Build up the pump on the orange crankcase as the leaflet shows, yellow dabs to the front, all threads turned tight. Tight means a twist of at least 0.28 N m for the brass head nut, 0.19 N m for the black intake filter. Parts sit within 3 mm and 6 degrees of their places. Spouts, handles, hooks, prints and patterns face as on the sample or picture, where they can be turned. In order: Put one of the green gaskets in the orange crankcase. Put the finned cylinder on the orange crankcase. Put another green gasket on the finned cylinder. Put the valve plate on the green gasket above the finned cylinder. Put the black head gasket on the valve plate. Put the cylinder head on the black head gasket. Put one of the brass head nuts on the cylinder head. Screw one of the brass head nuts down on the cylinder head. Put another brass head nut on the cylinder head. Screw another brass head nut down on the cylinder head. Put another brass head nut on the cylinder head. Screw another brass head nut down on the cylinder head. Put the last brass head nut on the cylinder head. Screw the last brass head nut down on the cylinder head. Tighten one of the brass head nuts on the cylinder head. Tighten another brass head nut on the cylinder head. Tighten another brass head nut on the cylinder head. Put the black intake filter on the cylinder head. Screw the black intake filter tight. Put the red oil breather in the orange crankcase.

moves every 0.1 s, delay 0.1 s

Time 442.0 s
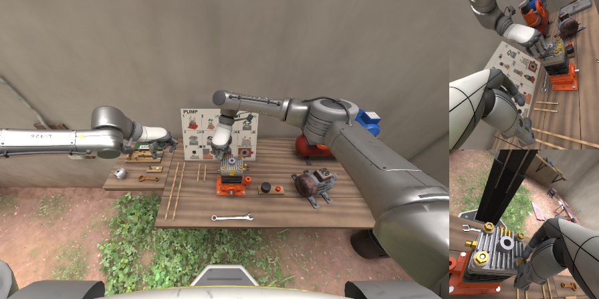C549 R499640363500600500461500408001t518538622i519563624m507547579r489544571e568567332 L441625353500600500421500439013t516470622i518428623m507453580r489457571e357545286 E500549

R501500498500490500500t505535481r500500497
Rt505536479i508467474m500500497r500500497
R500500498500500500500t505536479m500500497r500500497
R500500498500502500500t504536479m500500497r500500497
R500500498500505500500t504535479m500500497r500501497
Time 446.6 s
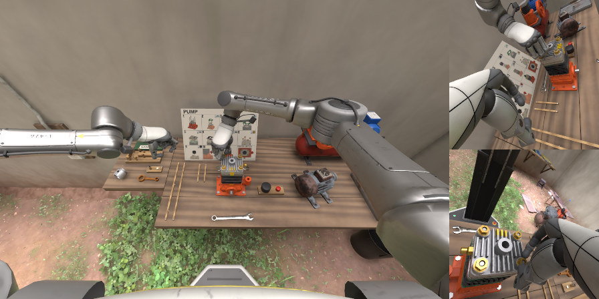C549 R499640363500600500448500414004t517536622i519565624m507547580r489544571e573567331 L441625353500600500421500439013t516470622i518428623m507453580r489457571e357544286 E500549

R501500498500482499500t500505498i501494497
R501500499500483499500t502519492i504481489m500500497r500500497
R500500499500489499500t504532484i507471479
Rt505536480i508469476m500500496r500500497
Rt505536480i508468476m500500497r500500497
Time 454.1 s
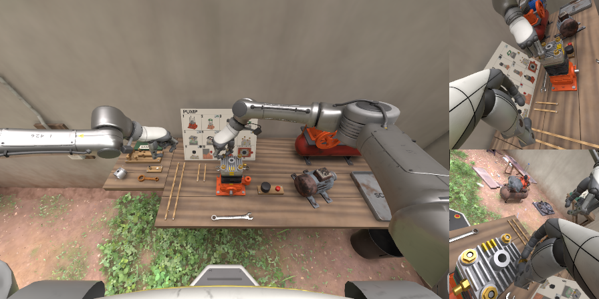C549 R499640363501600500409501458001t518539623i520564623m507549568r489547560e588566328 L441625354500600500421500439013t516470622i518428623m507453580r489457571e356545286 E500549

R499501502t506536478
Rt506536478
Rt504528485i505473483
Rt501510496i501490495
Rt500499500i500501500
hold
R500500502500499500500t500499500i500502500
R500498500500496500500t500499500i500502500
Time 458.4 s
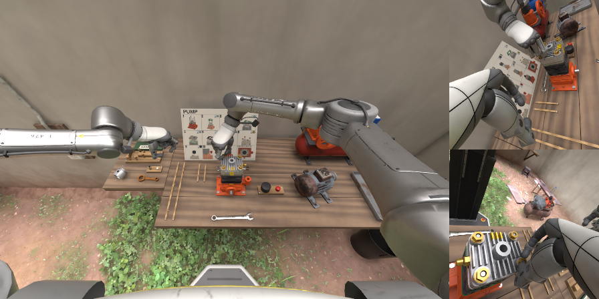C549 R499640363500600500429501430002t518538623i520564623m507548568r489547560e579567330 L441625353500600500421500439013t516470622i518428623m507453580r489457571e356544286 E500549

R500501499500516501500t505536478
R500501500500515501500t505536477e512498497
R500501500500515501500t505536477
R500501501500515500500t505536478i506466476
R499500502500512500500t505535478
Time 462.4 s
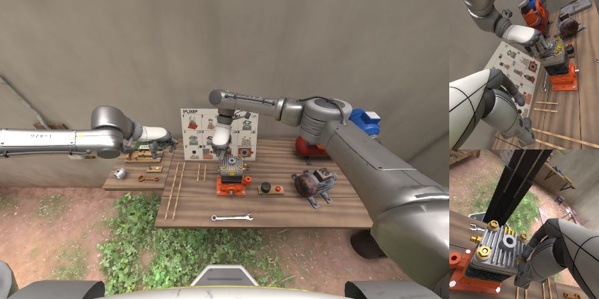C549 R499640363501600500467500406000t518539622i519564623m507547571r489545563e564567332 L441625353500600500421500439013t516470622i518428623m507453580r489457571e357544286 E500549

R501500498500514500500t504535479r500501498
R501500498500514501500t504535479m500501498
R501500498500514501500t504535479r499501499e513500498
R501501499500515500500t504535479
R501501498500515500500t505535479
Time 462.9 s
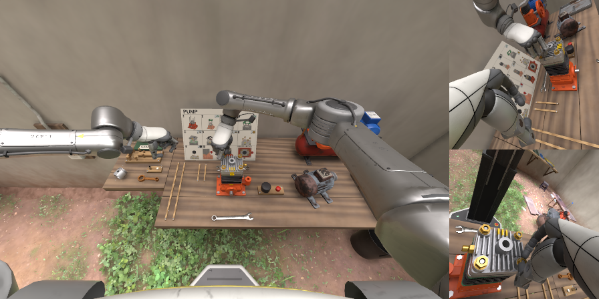C549 R499640363500600500447500415001t518539622i520564623m507548568r489546560e571567331 L441625353500600500421500439013t516470622i518428623m507453580r489457571e357544286 E500549

R501501498500516501500t505535479
R501501499500516501500t505536479
R501501499500516500500t505536479
R500501499500515500500t505536478
R500501499500515501500t505536478e513498497
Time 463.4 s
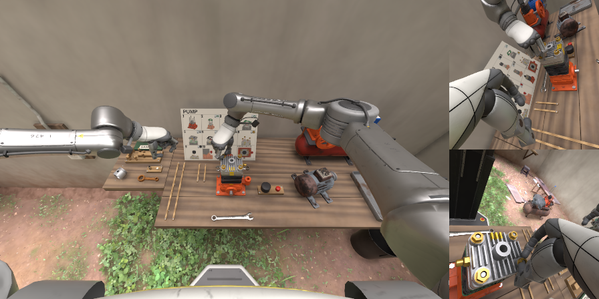C549 R499640363501600500428501431002t518539623i520565624m507548567r488546560e579567330 L441625353500600500421500439013t516470622i518428623m507453580r489457571e356544286 E500549

R500501500500515501500t505536478
R500501500500516500500t505536478
R500501500500516500500t505536478
R500501501500515501500t505536477
R498500502t505535478
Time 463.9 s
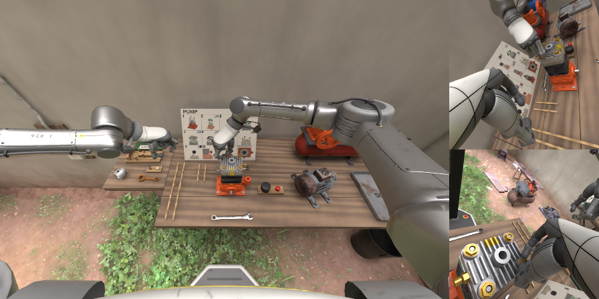C549 R499640363501600500413501450000t518539623i520564623m507548567r488546560e586566329 L441625354500600500421500439013t516470622i518428623m507453580r489457571e356545286 E500549

R498500503500504501500t505534478i507467476
Rt505534478
Rt505534478
R497499503501501500500t503527485i504474483
Rt501510496i501490496
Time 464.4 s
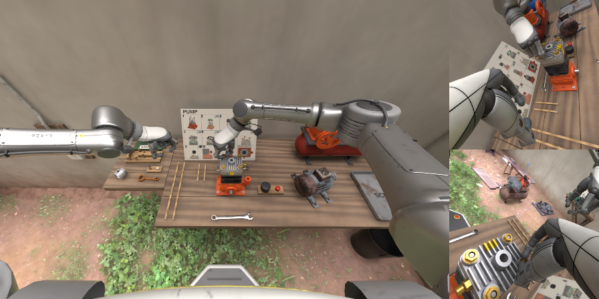C549 R499640363500600500410500457000t518540622i520563623m507548567r488546560e588566328 L441625354500600500421500439013t516470622i518428623m507453580r489457571e356545287 E500549

R498500503t500499500i500501500
hold
R498499503500499500500t500499500i500502500
R499498502500496500500t500499500i500501500
R500496500500492500500t499498500i499503500
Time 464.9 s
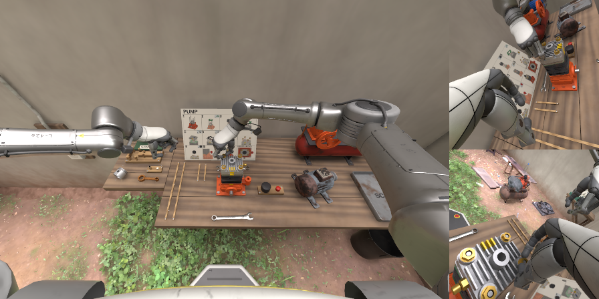C549 R499641363501600500410500456003t517537623i520565623m507548567r488546560e588566328 L441625354500600500421500439013t516470622i518428623m507453580r489457571e357544286 E500549

R500497499500481500500t499494499i498506500m500499504r500499503
R500499499500471500500t499493499i498506500m500499506r501498506
R500500498500477500500t500496499i499503500m499500507r501497507e472502507
R500499499500490500500t500499500i500499500m499500507r501498507
Rm500500506
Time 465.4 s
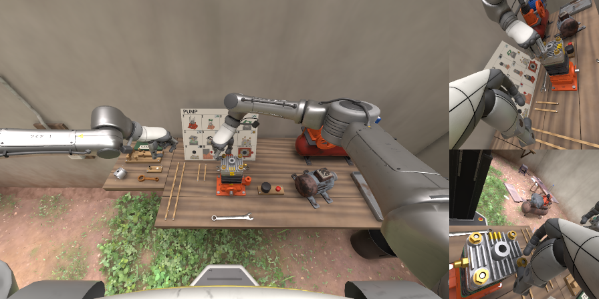C549 R499640363500600500429500430013t516531622i518572623m507548574r489543567e579567330 L441625353500600500421500439013t516470622i518428623m507453580r489457571e357544285 E500549

Rm500499505r500500503
Rm500500502
Rm500500501
R501500499500496500500t501503500i500497500r500500501
R501500499500489500500t501504500i500496500
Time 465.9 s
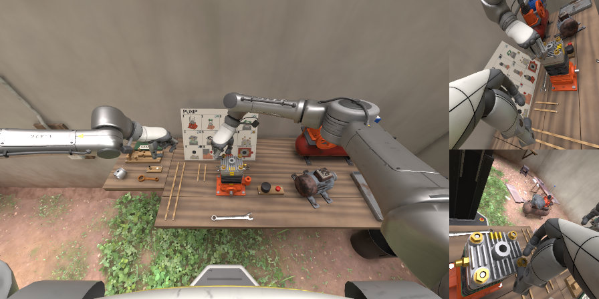C549 R499640363500600500430500429011t517531622i518570623m507547580r489543571e578566330 L441625353500600500421500439013t516470622i518428623m507453580r489457571e357544286 E500549

R501499498500484500500t501504500i500496500
R500499498500483500500t501504500i500496500
R500499498500483500500t500504500i500496500
R500499498500482500500t501504500i501496500
R501499499500482500500t500501500i500499500
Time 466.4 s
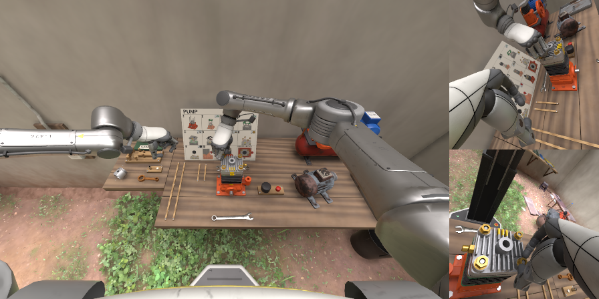C549 R499640363500600500452500412003t517537622i518565624m507547580r490543571e571567331 L441625353500600500421500439013t516470622i518428623m507453580r489457571e357544286 E500549

R501500499500482499500t501514495i502487493m500500499r500501498
R501500499501486499500t503527487i505475483m500500496r500500497e480497502
Rt505535480i508468475r500500497
Rt504535480i507469477m500500497r500500497
R501500498500501500500t505536479i508467476m500500497r500500497
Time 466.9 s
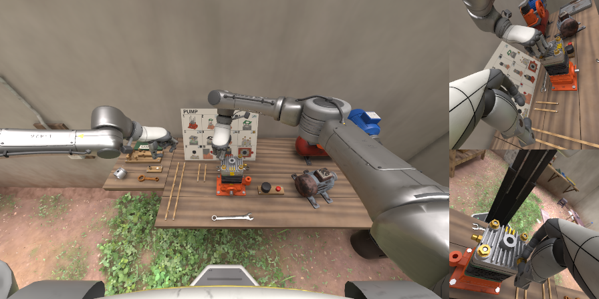C549 R499640363500600501472501404001t518539622i519564623m507547576r490543568e564566332 L441625353500600500421500439013t516470622i518428623m507453580r489457571e357544286 E500549

R501500498500503500500t505535480m500500497r500500497
R501500498500507500500t505535480m500500497r500500497
R501500498500511500500t505535479m500500497r500501497
R502500498500513501500t505535479m500500497r500501497
R502500498500514501500t505535479m500500497r500501497
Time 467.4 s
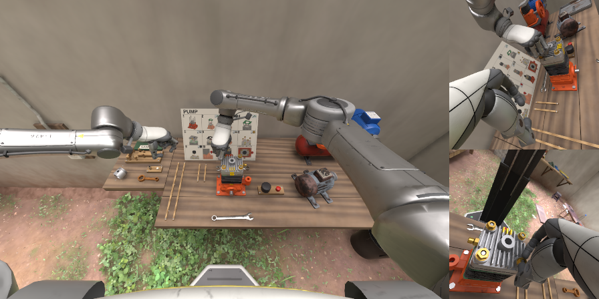C549 R498640363501600501462501408000t518539622i519564623m507547571r490544563e566567332 L441625353500600500421500439013t516470622i518428623m507453580r489457571e357544286 E500549

R502500498500514500500t505535479m500501497
R502500498500514500500t504535479r500501498
R501500499500514501500t504535479r499502499
R501500499499515501500t505535479m500501499e511501498
R502501498499516500500t505535479
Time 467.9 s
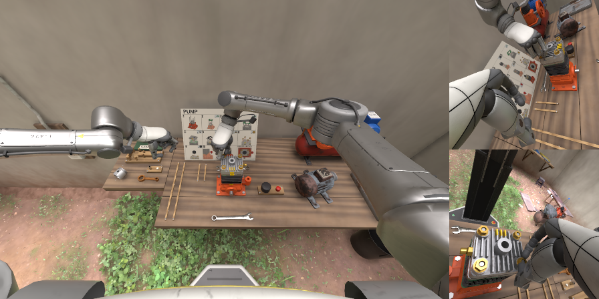C549 R499640363500600501442501419001t518539622i519564623m507548568r489546560e573567331 L441625353500600500421500439013t516470622i518428623m507453580r489457571e357544286 E500549

R502501498500515500500t505535479
R502501498500515500500t505536478
R502501498500515501500t505536478
R503501497500515501500t505536478
R503501497500515500500t505536478e513498497
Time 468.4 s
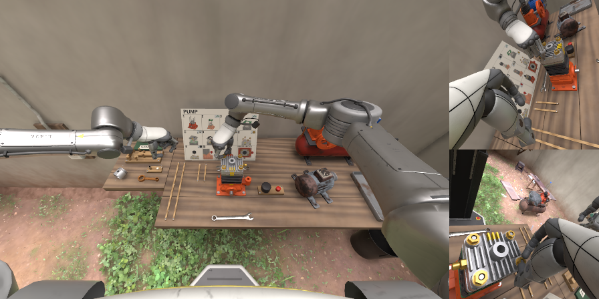C549 R498640364500600501424500435002t518539623i519564623m507549567r489547560e580567330 L441625353500600500421500439013t516470622i518428623m507453580r489457571e357545286 E500549

R503501497500515500500t505536478
R503502496500515500500t505536478i508467476
R503502496500515500500t505536477
R503502496499512500500t505536477
Rt505535478
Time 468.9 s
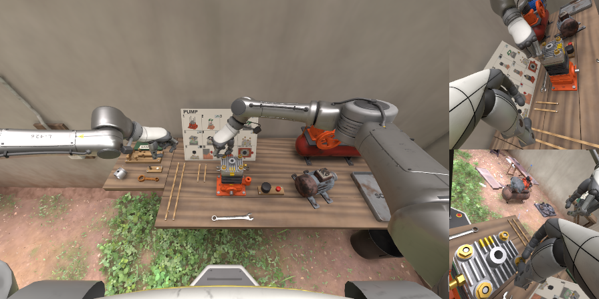C549 R499640364501600501410501456001t518539623i519563623m507549567r489547560e587565328 L441625353500600500421500439013t516470622i518428623m507453580r489457571e357545285 E500549

Rt505535478
Rt505535478
Rt505535478
Rt502519491i504482490
R502502495500500500500t500499500i500499500
R503502495i500501500
Rt500499500
R502501497500498500500i500502500
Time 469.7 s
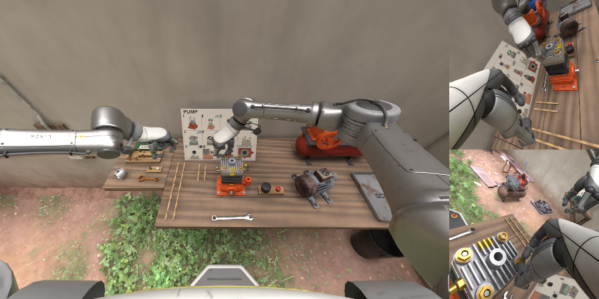C549 R499640364500600500409500458002t518538623i519564623m507549567r489547560e588565327 L441625353500600500421500439013t516470622i518428623m507453580r489457571e357545285 E500549

R501499498500495500500t500499500i500501500
R501498499500486500500t499495500i499504500m500500501
R501499499500473500500t499492499i499506500m500499506r500498505
R500500499500472500500t499494499i499506500r501497507e468503508
R499500499500484500500t500498500i500502501m500500506r501497507
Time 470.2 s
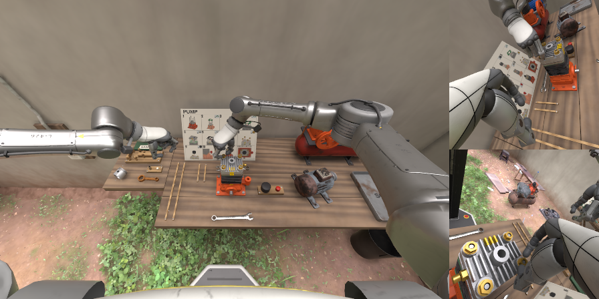C549 R499640363500600501419500441010t517533622i518569623m507549569r489546561e583567329 L441625353500600500421500439013t516470622i518428623m507453580r489457571e356545286 E500549

R501498499i500499500m500500506r500499506
Ri500498500m500499506r500500504
Rt500501500i500498500
Rr500500501
R500500499500499500500t500502500m500500501r500500501
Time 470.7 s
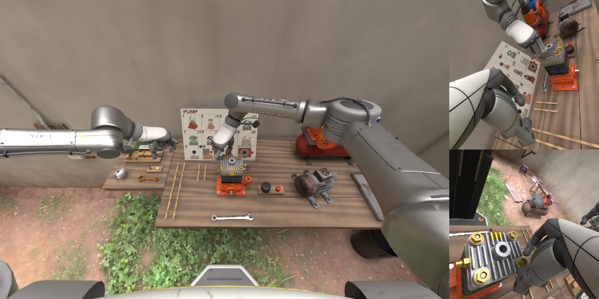C549 R499640363500600500429500430011t516531622i518571623m507547579r489543571e579566330 L441625353500600500421500439013t516470622i518428623m507453580r489457571e357544286 E500549

R500500499500493500500t501505500i501496500
R500499499500486500500t501505500i501495500
R501499499500482500500t501505500i501495500
R500499498500481500500t501505500i500495500
R501500498500481499500t500501500i500499500
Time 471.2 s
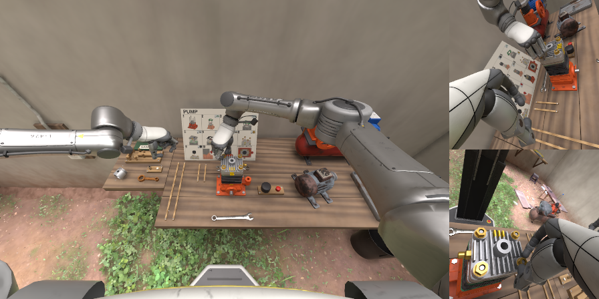C549 R499640363500600500441500419004t517536622i519566624m507547580r489543571e574567331 L441625353500600500421500439013t516470622i518428623m507453580r489457571e357544286 E500549

R501500498500482499500t501514495i502487493m500500499r500500498
R500500499500482499500t503527486i505475483m500500497r500500497
R500499499500483500500t505536479i508468475m500500496r500500497e476498502
R500500498500489500500t505535479r500500497
Rt505536479i508467476m500500497r500500497
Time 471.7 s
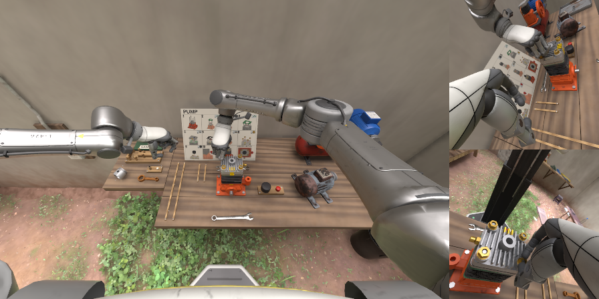C549 R499640363500600500469500405001t518539622i519564623m507547577r489544569e564567332 L441625353500600500421500439013t516470622i518428623m507453580r489457571e357544286 E500549

Rt505536479i508467476m500500497r500500497
R500500498500501500500t505536479m500500497r500500497
R500500498500505500500t505535479m500500497r500501497
R500500498500509500500t505535479m500500497r500501497
R501500498500512500500t505535479m500500497r500501497
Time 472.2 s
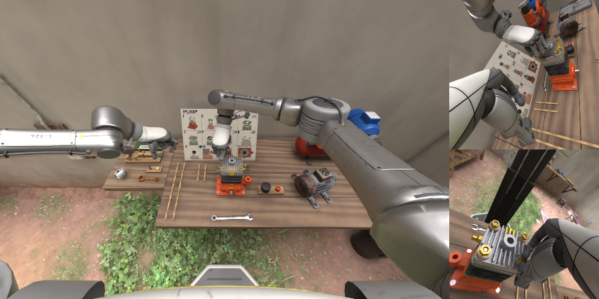C549 R499640363500600500470500405000t518539622i519564623m507547572r489544564e563567332 L441625353500600500421500439013t516470622i518428623m507453580r489457571e357545286 E500549

R501500498500513500500t505536479m500501497r500501498
R501500498500514500500t504536479r500501498
R501500498500514500500t504536479m500501498r500502499
R501500498500515501500t504536479e514500498
R501500498500515501500t505536479
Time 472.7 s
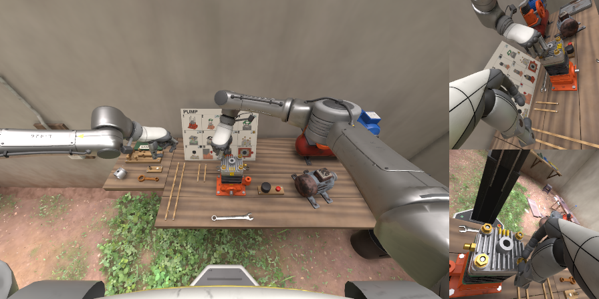C549 R499640363501600500450500413001t518539622i519564623m507548568r489546560e570568331 L441625353500600500421500439013t516470622i518428623m507453580r489457571e357545286 E500549

R501500498500515500500t505536478
R501500499500515500500t505536478
R500501499500515501500t505536478i507467475
R500501499500516501500t505536478
R500501499500516501500t505536478
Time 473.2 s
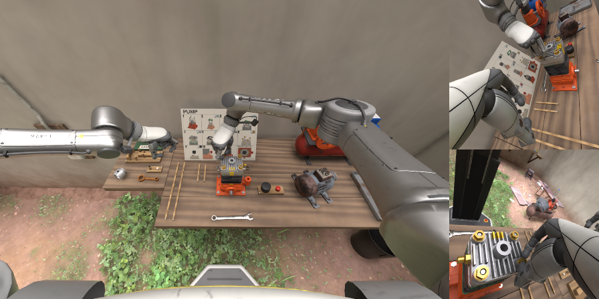C549 R499640363501600500432501427002t518538623i520564623m507548567r489547560e577567331 L441625353500600500421500439013t516470622i518428623m507453580r489457571e356544286 E500549

R500501499500516500500t505537478e513498497
R500501500500515500500t505537478
R500501500500515500500t505537477
R499501500500515501500t505537477
R499501501500515501500t505537477
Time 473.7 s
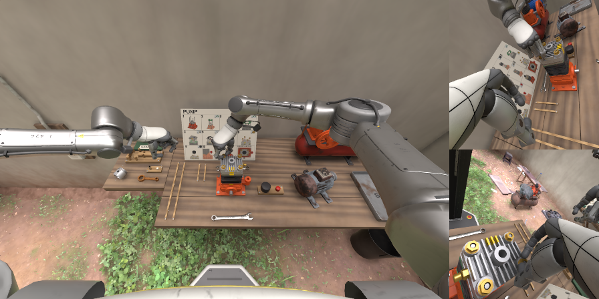C549 R499640363501600500416501446002t518538623i520564623m507548567r489547560e584566329 L441625354500600500421500439013t516470622i518428623m507453580r489457571e356545286 E500549

R498500502t505536477i507468476
Rt505535478
R498499503501502500500t505535478
Rt505535478i507468477
Rt505535478i506469478
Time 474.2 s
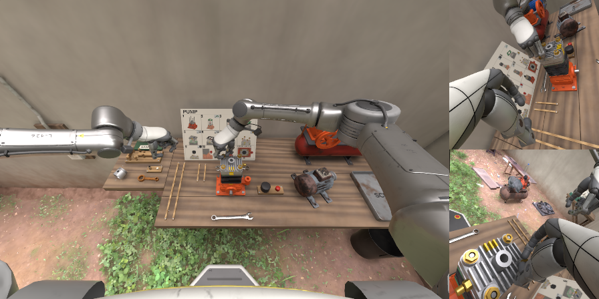C549 R499641363501600500410500457000t518540623i520562622m507548567r489547560e588566328 L441625354500600500421500439013t516470622i518428623m507453580r489457571e356545287 E500549

Rt503528485i504476484
Rt501510496i501492496
Rt500500499i499502501
R497500506500500501500t500499500i499503501
R498499505500499501500t500499500i499503501
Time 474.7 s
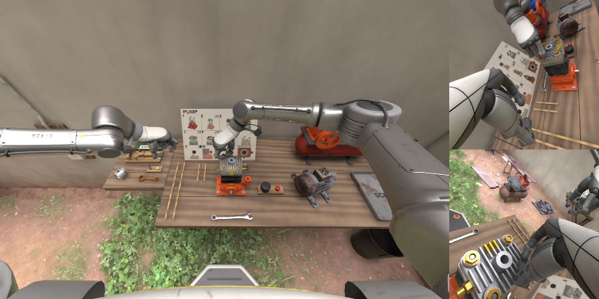C549 R499640363501600500410501457000t518539623i520562622m507548567r489547560e588566329 L441625354500600500421500439013t516470622i518428623m507453580r489457571e356545287 E500549

R499498503500497500500t500499500i500501499
R500497500500492500500t500498499i500502499
R501498499500480500500t499494499i499506499m500499504r500499503
R501499499500471500500t499494499i498507500m500499506r500497506e469503507
R500499498500477500500t499496500i498505501m500500507r500497507
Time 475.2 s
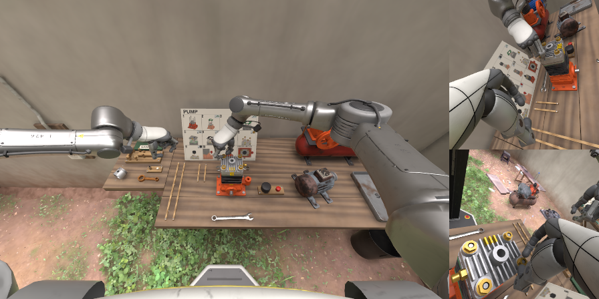C549 R499640363500600500420500440008t517533622i519568622m507548570r489546562e584567329 L441625353500600500421500439013t516470622i518428623m507453580r489457571e356544286 E500549

Rt500499500i499501501m500500507r500498507
Rt500501500i500498501m499500506
R502499499r500500503
R502499499500499500500t500501500i500500501m500500503r500500502
R501500499500492500500t501504500i500497500
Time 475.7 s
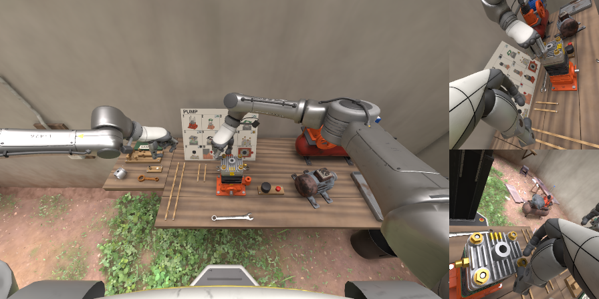C549 R499640363500600500429500429011t517531622i518570623m506547579r489543571e579567330 L441625353500600500421500439013t516470622i518428623m507453580r489457571e357544286 E500549

R500500499500485500500i501495500m500500501
R500500499500481500500t501504500
R500499499500481500500t501504500i501495500
R501499498501481500500t501504500i500495500
R501499498501482499500t500499500i500498500e476497503
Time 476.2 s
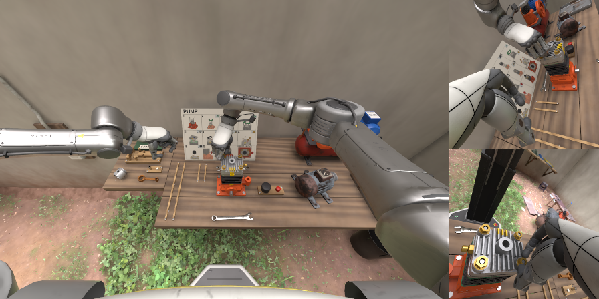C549 R499640363500600500451500413003t517536622i519565624m507547580r489543572e571568331 L441625353500600500421500439013t516470622i518428623m507453580r489457571e357544286 E500549

R501499499500488499500t501513495i502487493m500500499r500500498
R501499499t503526487i505475483m500500496r500500497
R502500499500500500500t505535480i508468474r500500497
R502500499500502500500t504535480i507469476m500500497r500500497
R502499499500506500500t504535480i507468476m500500497r500500497
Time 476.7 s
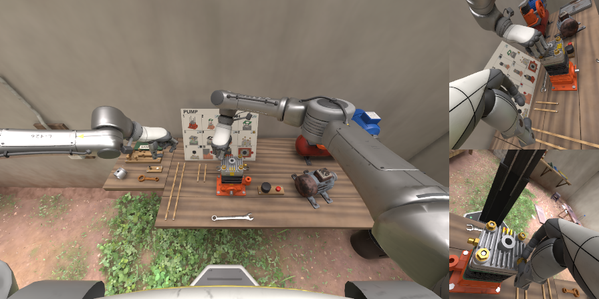C549 R499641363500600500463500407001t518538621i519563623m507547576r489543569e566567332 L441625353500600500421500439013t516470622i518428623m507453580r489457571e357545286 E500549

R502499498500509500500t504535481m500500497r500500497
R502500498500512500500t504535480m500500497r500500497
R502500498500513500500t505535480m500500497r500501497
R502500498500514500500t505535480m500500497r500501497
R502500499500515501500t505535480i507467475m500500497r500501497
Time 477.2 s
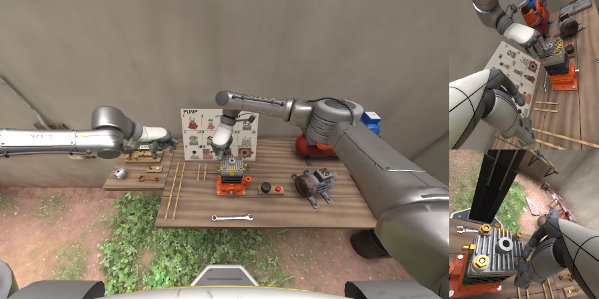C549 R499640363501600500448500415000t518539622i520564623m507547572r489544564e570567331 L441625353500600500421500439013t516470622i518428623m507453580r489457571e357545286 E500549

R502500499500515501500t505535479m500501497r500501498e515499497
R501500499500515501500t505535480
R501500499500515500500t505535479m500501498r500502499
R500500499500515500500t505535479
R500500499500515500500t505535479
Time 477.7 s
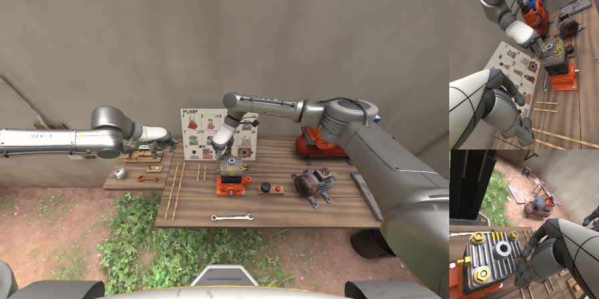C549 R499640363501600500429501429002t518538622i520564624m507548568r489546561e577567331 L441625353500600500421500439013t516470622i518428623m507453580r489457571e357544286 E500549

R500500500500515501500t505536479
R500500500501515501500t505536479
R500500500501515501500t505536479
R500500501500515500500t505536478e511497497
R499500502500515501500t505535478
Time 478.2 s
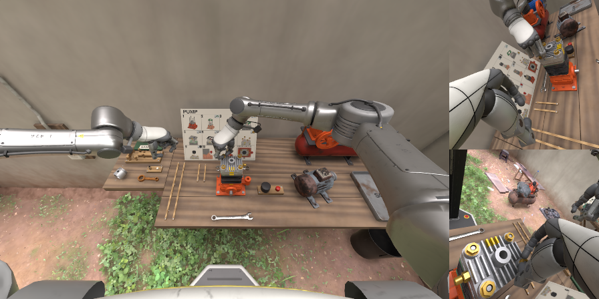C549 R499640363501600500414501449000t518540622i520564623m507548567r489547560e585566329 L441625354500600500421500439013t516470622i518428623m507453580r489457571e356545286 E500549

R498500503501515501500t505534479
R498499503501514500500t505533479
R498499503500509500500t505533479
R498499504t505533479i507468476
Rt505534479
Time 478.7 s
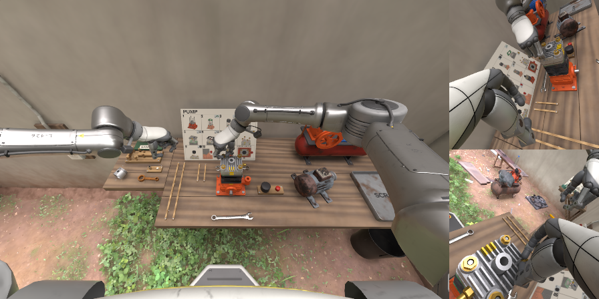C549 R499641363501600500406501467000t518540622i520563623m507548567r489547560e590565328 L441625354500600500421500439013t516470622i518428623m507453580r489457571e356545287 E500549

Rt505534479
Rt503526486i504474484
Rt501509496i501490495
R498499504501500500500t500499500i500501500
hold
R499499504501499500500t500499500i500503500
R499496503500496500500t500499500
R500492502500491501500t500497500i499504500
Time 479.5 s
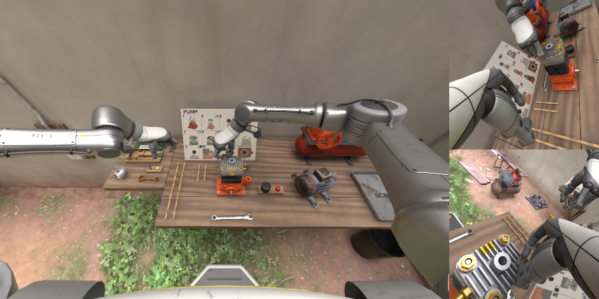C549 R499641363501600500406501466002t518538622i521564623m507548567r489547560e590565327 L441625354500600500421500439013t516470622i518428623m507453580r489457571e357545286 E500549

R500494500500477500500t499493500i498506501m500499504r500499503e477502507
R500498498500463500500m500499506r500499506e462504510
R499500498500455500500i498502501m500500507r500499506
R499501498500453500500t500499500m500500507r500499506
R500501498500452499500m500500506r500498505e444502507
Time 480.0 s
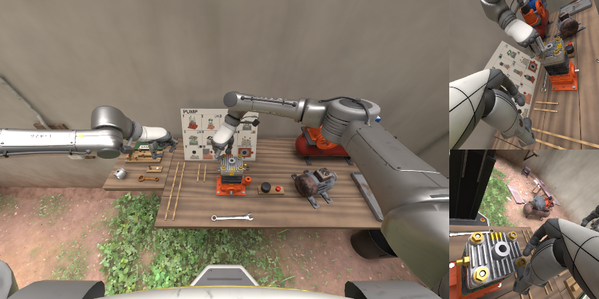C549 R499639363500600500437500423011t517531622i518570624m507548574r489545566e578566330 L441625353500600500421500439013t516470622i518428623m507453580r489457571e357544286 E500549

R500500498500452499500m500500502
R501500498500452499500m500500502r500499502
R501501498500455499500m500500502e453498500
R501500498500471499500
hold
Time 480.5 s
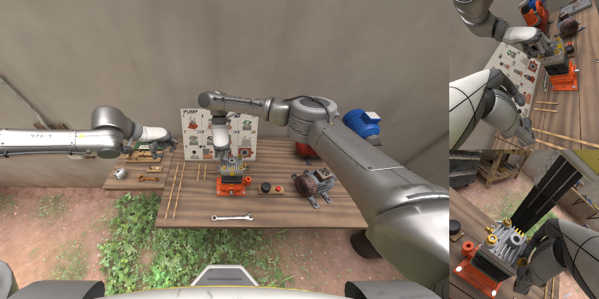C549 R499640363499600500511500401011t517531622i518570624m507547579r489543571e555566332 L441625353500600500421500439013t516470622i518428623m507453580r489457571e357545286 E500549

R502499498501498499500
hold
hold
R501499499500506500500t500502500i500498500
R500499499500513500500t501505500i501494500
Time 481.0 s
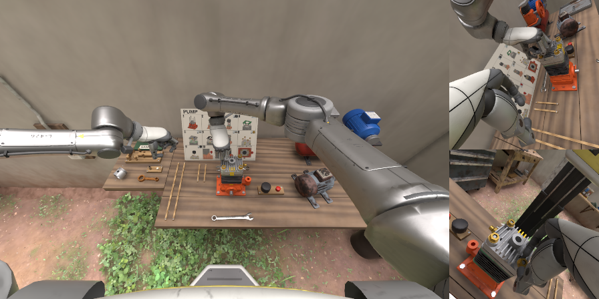C549 R499640363500600500515500401011t517531622i518570624m507547580r489543571e553566332 L441625353500600500421500439013t516470622i518428623m507453580r489457571e357545286 E500549

R501500499500516500500t501505500
R502500499500516500500t501505500i501494500
R502499499500516500500t501505500i500499499
R501499499500516500500t501513495i502486493m500500499r500500499
R501500499500516501500t503525488i506474483m500500496r500500497
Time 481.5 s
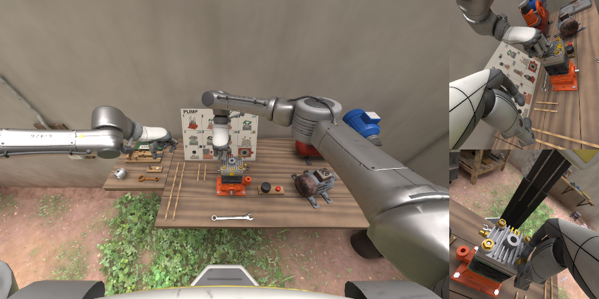C549 R499640363501600500487500401003t517538623i519566624m507547580r489543571e558567332 L441625353500600500421500439013t516470622i518428623m507453580r489457571e357545286 E500549

R501500498500515501500t504535479i508466474e511500500
R502500498500510501500t504535480i507469477m500500497r500500497
R502500499t505536479i508468477m500500497r500500497
R502500499500502500500t505536479i507468477m500500497r500500497
R502500499500502500500t505536479m500500497r500500497
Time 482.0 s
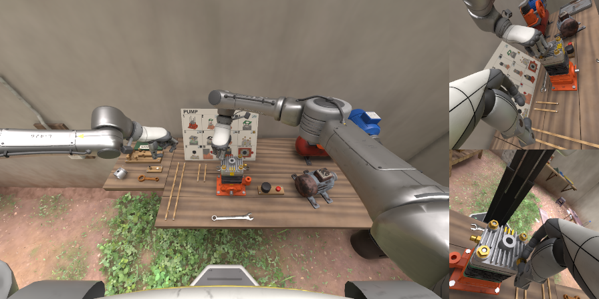C549 R499640363500600500470500405001t518538622i519563622m507547574r489544566e564567332 L441625353500600500421500439013t516470622i518428623m507453580r489457571e357545286 E500549

R502500499500505500500t505536479m500500497r500501497
R502500498500509500500t505536478m500500497r500501497
R502500498500512500500t505536478m500500497r500501497
R502500499500513500500t505536478m500501497r500501498
R502501499500514500500t505536478
